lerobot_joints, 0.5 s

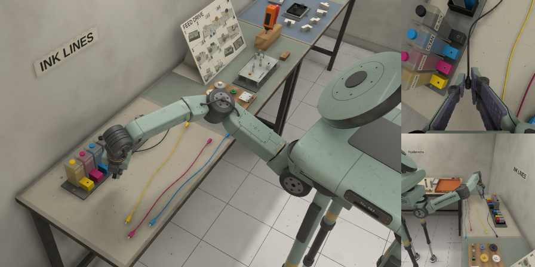R joints -8 115 -95 75 -84 97 137, 707 397 99, 32 -14 -94, -80 -57 -19, 11. Torso joints 592. Base. Camera -79 922 1192, 45 -56 -70, -74 -67 6
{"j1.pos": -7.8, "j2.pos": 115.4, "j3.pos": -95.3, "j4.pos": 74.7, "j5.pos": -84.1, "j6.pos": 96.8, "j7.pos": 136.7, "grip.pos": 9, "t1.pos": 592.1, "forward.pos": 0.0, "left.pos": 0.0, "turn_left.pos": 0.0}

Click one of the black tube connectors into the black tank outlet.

{"j1.pos": -6.1, "j2.pos": 117.5, "j3.pos": -98.3, "j4.pos": 88.6, "j5.pos": -104.4, "j6.pos": 100.8, "j7.pos": 129.1, "grip.pos": 0, "t1.pos": 592.0, "forward.pos": 0.1, "left.pos": 0.0, "turn_left.pos": 0.0}
